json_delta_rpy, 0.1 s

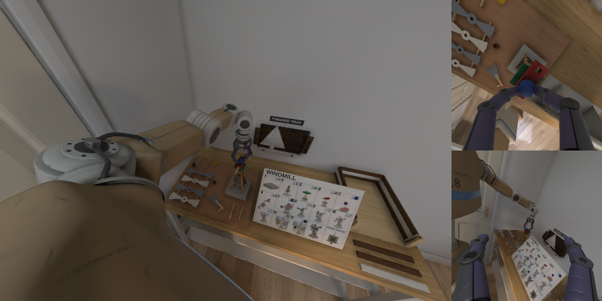R 383 -261 546, 5 100 -7, 95 -3 30, 126, tips 0 -74 146, 0 74 147. L 504 424 261, 0 0 -100, 91 -41 0, 18, tips 0 17 145, 0 -17 146. Base. Head 48 41. Camera 72 62 815, 50 56 -66, 74 -67 0

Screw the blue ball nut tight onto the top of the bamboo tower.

{"left": {"grip": 0.18, "thumb": {"thumb_x": 0.0, "thumb_y": 2.6, "thumb_z": 0.2}, "index": {"index_x": 0.0, "index_y": -2.2, "index_z": 0.1}}}
